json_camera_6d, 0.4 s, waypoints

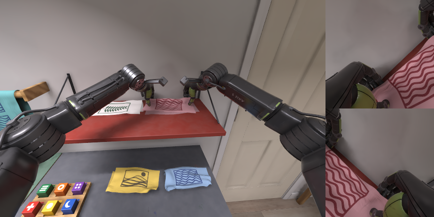R 127 -43 648, -7 72 69, -24 -68 69, 30, tips 15 24 124, 21 69 125, 4 69 126, -13 70 121, -28 72 109. L -63 -39 640, 4 72 69, -14 69 -71, 30, tips 15 -24 124, 21 -69 125, 4 -70 125, -12 -70 122, -27 -72 109. Base. Head -4 28. Camera 641, 0 -88 -47
{"right": {"position": [0.127, -0.043, 0.648], "rotation": [-0.969, 0.117, -0.216, -0.237, -0.679, 0.695], "gripper": 0.030, "thumb": [0.015, 0.024, 0.124], "index": [0.021, 0.069, 0.125], "middle": [0.004, 0.069, 0.126], "ring": [-0.013, 0.070, 0.121], "little": [-0.028, 0.072, 0.109]}, "left": {"position": [-0.063, -0.039, 0.640], "rotation": [0.989, 0.067, -0.132, -0.141, 0.693, -0.707], "gripper": 0.030, "thumb": [0.015, -0.024, 0.124], "index": [0.021, -0.069, 0.125], "middle": [0.004, -0.070, 0.125], "ring": [-0.012, -0.070, 0.122], "little": [-0.027, -0.072, 0.109]}, "base": [0.000, 0.000, 0.000], "head": [-0.072, 0.489]}

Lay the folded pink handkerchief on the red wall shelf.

{"right": {"position": [0.127, -0.062, 0.630], "rotation": [-0.972, 0.109, -0.210, -0.228, -0.670, 0.706], "gripper": 0.030, "thumb": [0.015, 0.024, 0.124], "index": [0.021, 0.070, 0.125], "middle": [0.004, 0.070, 0.125], "ring": [-0.013, 0.070, 0.121], "little": [-0.027, 0.072, 0.109]}, "left": {"position": [-0.064, -0.059, 0.623], "rotation": [0.989, 0.067, -0.132, -0.141, 0.689, -0.711], "gripper": 0.030, "thumb": [0.015, -0.024, 0.124], "index": [0.021, -0.070, 0.126], "middle": [0.004, -0.070, 0.125], "ring": [-0.012, -0.069, 0.122], "little": [-0.027, -0.071, 0.110]}, "base": [0.000, 0.000, 0.000], "head": [-0.071, 0.489]}
